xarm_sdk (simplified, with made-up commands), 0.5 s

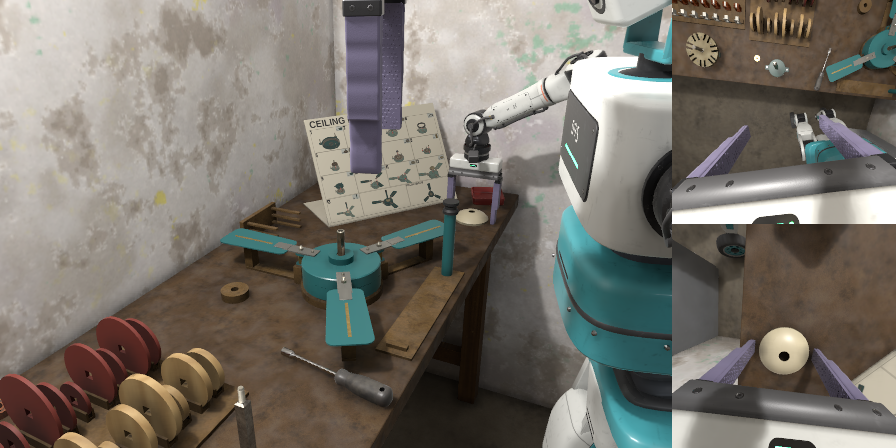R 249 -696 12, 0 0 -100, 97 -26 0, 106. L 362 252 493, 0 0 -100, 0 -100 0, 128. Base. Camera 289 736 626, 21 -89 -41, -97 -22 -3
right.set_servo_cartesian([249.4, -696.4, 12.1, 179.9, -0.1, 75.1])
right.set_gripper_position(702)
left.set_servo_cartesian([362.5, 251.6, 493.0, 180.0, 0.0, 0.0])
left.set_gripper_position(850)
base.move(0.0, 0.0, 0.0)

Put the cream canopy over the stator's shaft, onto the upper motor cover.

right.set_servo_cartesian([249.4, -696.4, 12.1, 179.9, -0.1, 75.3])
right.set_gripper_position(529)
left.set_servo_cartesian([362.5, 251.6, 492.9, 180.0, 0.0, 0.0])
base.move(-0.1, 0.0, 0.0)
